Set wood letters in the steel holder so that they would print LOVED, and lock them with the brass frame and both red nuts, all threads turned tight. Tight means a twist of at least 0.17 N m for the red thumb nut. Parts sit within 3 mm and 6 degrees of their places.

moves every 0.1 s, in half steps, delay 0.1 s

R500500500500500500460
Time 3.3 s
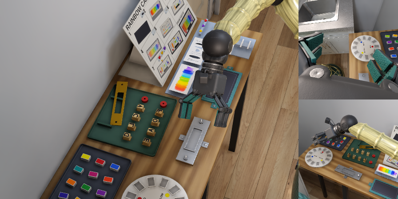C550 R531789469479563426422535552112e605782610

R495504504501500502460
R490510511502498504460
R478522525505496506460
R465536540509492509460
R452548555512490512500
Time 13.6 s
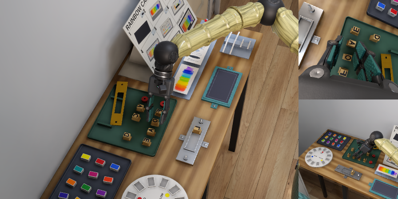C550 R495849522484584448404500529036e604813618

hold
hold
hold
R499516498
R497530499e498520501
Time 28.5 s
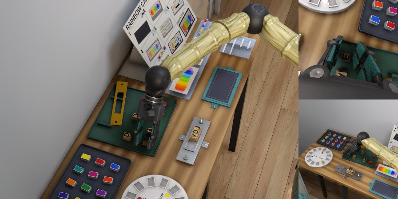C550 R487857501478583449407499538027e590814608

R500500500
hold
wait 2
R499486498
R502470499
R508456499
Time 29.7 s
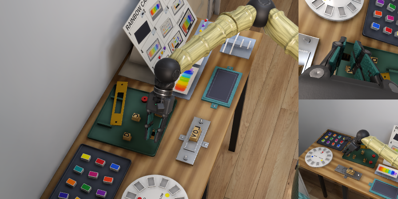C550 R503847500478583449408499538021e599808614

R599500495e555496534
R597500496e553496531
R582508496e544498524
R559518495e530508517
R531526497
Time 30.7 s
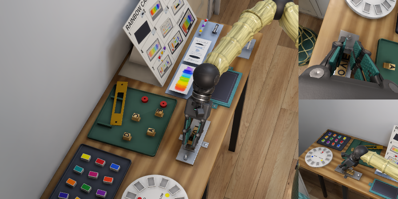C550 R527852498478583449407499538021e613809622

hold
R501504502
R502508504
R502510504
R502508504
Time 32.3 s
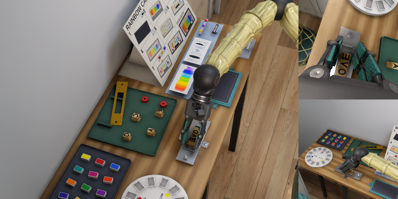C550 R528855500479583449407499538037e614810623

R489460500502514499500
R477462504502532499500
R466474507502554499500e498448490
R454486510502570499500e487444482
R450490512502574499500e477440473
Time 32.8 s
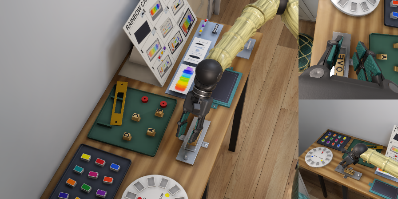C550 R522846501465584458423500564037e613798620

R450490510500576500500e470440468
R450492512500578500500e459442457
R450494512502578499500e446448450
R450494512502578499500e439454442
R452496511502576499500
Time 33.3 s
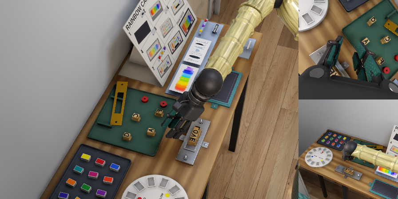C550 R508844505447584491484501599037e601784609

R452498511502576499500
R452500511502578499500
R452504511502578499500e430476422
R454504510502578499500e432486423
R455508512500578500500
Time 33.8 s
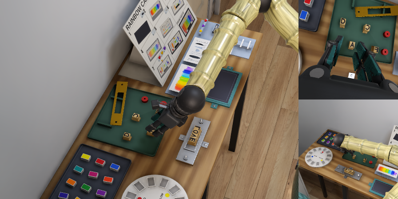C550 R495844508456585527553500585037e583776589

R454508510500578500500
R456510509499576498500
R456512509499576498500
R456514509500576500500e450496419
R456514509500576500500e457486414
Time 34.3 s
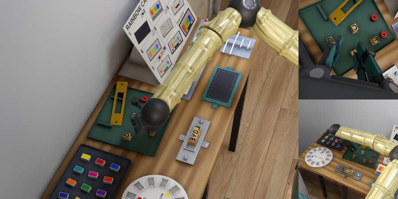C550 R481848512490586549598500520037e568776569

R459510506500572500500e465476413
R461510507501566502500e473470411
R469506505501548502500e481482434
R481502502499530503500e488490459
R493502503499514503500e496492482
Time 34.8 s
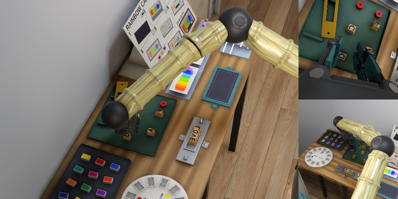C550 R472850514516587547595500468037e560771550

hold
hold
hold
R499514498
R499528498
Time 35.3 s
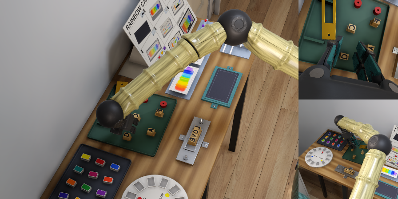C550 R472850514516587547594501466037e560771549

R497534499
R500530500
R502518499
R500506500
hold
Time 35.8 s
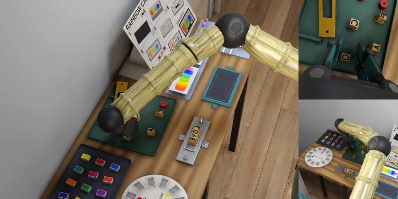C550 R472857514516587547594501466037e559774549

R500500500499500498477
hold
hold
hold
hold
hold
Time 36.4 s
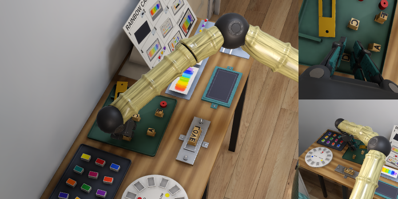C550 R472857514517587547594500466021e559775549

R500500500500500500490
hold
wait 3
R502484499
R502466499500498500500
R505454498500492500500
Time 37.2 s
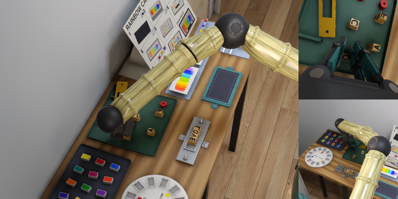C550 R472855514517587547594500467021e560773549

R511452495500482500500
R523468492500458500500
R535488491500438500500
R543498489500428500500
R544498486499426498500e546474563
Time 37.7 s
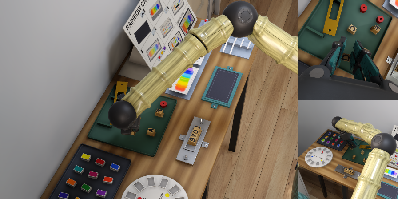C550 R478847512498586550600500503021e569762557

R544498485499426498500e546484567
R542500485499426498500
R542500485499426498500
R544500485499426498500
R544500485499426498500
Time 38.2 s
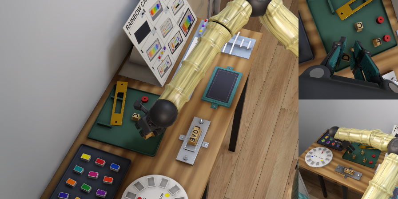C550 R491847507464586535568499573021e582759576

R544500485499426498500
R544500485499426498500
R544500485499426498500
R544500485497424499500
R544500485497424499500e551546574
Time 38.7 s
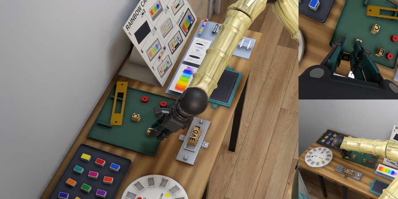C550 R503847502450587503504498600021e597764595

R545500484499426498500e546550567
R545502484499426498500
R545502482499424498500
R544500485499426498500
R545500484499424498500e519566542
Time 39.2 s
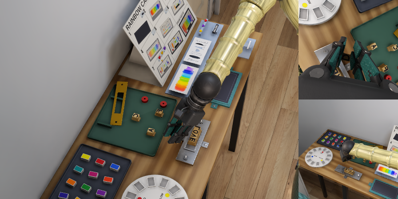C550 R515847498458587473443498582021e608777610

R545502484499426498500e507574534
R538510487498436496500
R529520491498452496500
R516528493499472498500
R505530498
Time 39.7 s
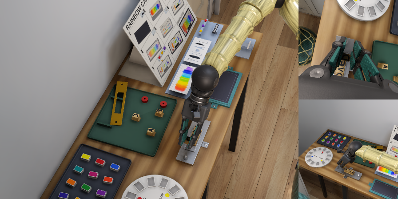C550 R525849494479587455408498539021e608792616

R500520500
hold
hold
R499500498
hold
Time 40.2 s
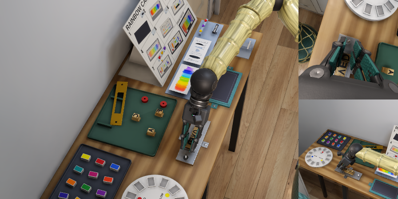C550 R525853494480587454407498537021e608793616

hold
R501506502
R503512503499500498500
R503512503
R501510502
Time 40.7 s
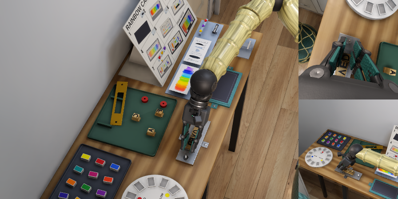C550 R526855495481587454407499537021e608794617

hold
hold
R500502500502500499515
hold
R499502498
hold
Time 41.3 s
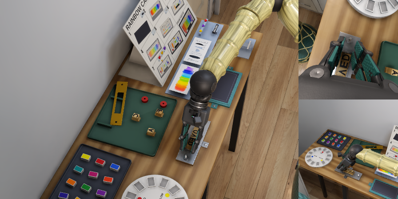C550 R526855495481587454407499537037e608794616

R500496500
R500482500
R498468501500500500522
R483464512500498500500
R463468525502494499500
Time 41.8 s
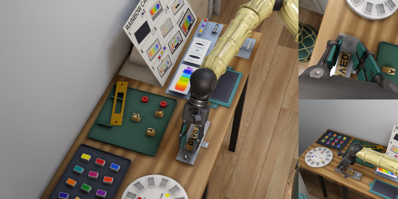C550 R524850496481587454407499537056e608792616

R440482542505488496500
R422496555506484493500
R414502561506484495500
R413502564507484497500
R414502561507484497500
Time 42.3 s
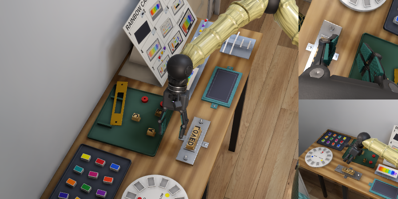C550 R506848510491590456403502525058e601796613

R414504561507486497500
R412504562507486497500
R412502562507486497500
R412504562507490497500
R414508561506494499500
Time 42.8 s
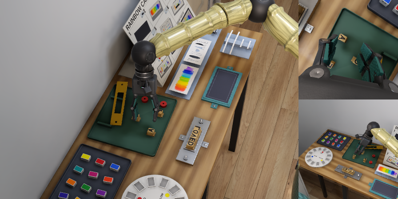C550 R483849527501592461401506511058e587799603

R414510561
R418510557
R437508544
R460506527
R482502513
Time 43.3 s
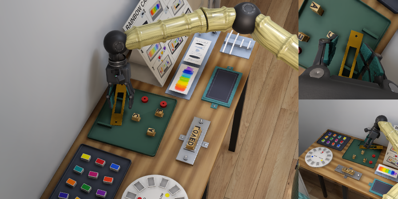C550 R463851542502592462401506509058e577803594

hold
hold
hold
hold
R498504505501500502496
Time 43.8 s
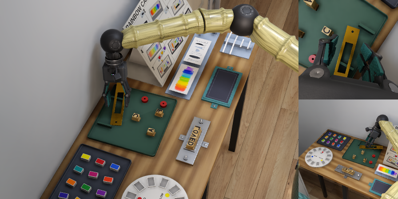C550 R461851543501593463401505510058e577803594

R498510510502500505500
R499518512502500505500
R500522511504500505500
R501524506
R501518502
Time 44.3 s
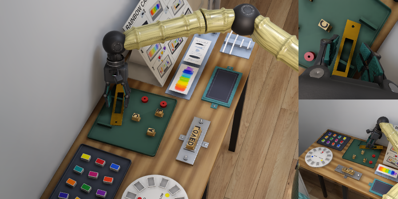C550 R461856545498594465400501510054e578804596

R501510502
hold
hold
hold
R499500498500500500478
hold
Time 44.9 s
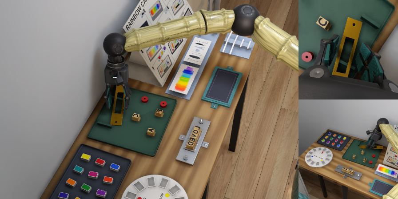C550 R461857545498594465400501510045e578805596

hold
hold
R502492499
R501480497498502501500
R501464497496508502500
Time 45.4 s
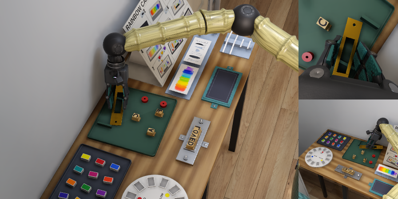C550 R461855545497593464401501511042e578804596

R501454497495516502500
R520456486493518503500
R553472467493516503500
R580488453495512502500
R591494448496508502500
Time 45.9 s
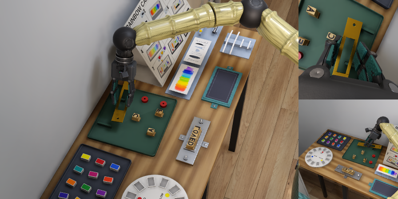C550 R474847537489591461403499525042e589800604

R592496445496506500500e555496543
R592498445496504500500
R593502444497504499500
R593500444497506499500
R593498444496506500500
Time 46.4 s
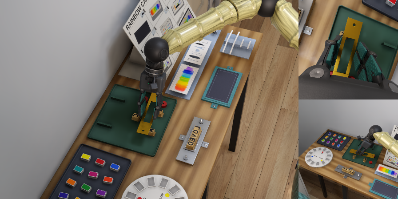C550 R498847522485590459405498531042e603797614

R592498447496506502500
R592500447498506501500
R592498445497506499500
R588500447497504499500
R580504453497504499500e525494511
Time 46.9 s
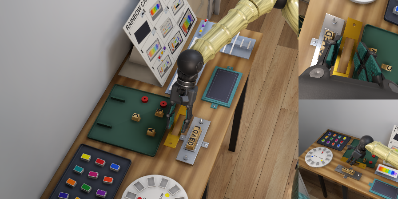C550 R521847509482589458407498536042e614792619

R559512465498504501500
R530522480
R510520493
hold
R502500499
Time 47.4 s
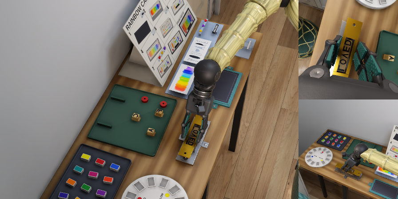C550 R529851504481589458408498538042e616793620

hold
R499500498
hold
hold
R502500499501500502500
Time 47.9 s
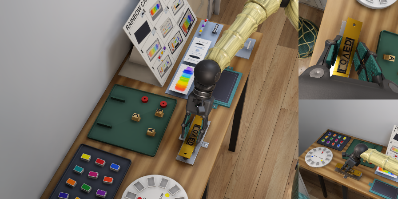C550 R529851504481589458407498538042e616792620

R503502497502498505500
R501504497504498505500
R500506500
R500508500
R502510499
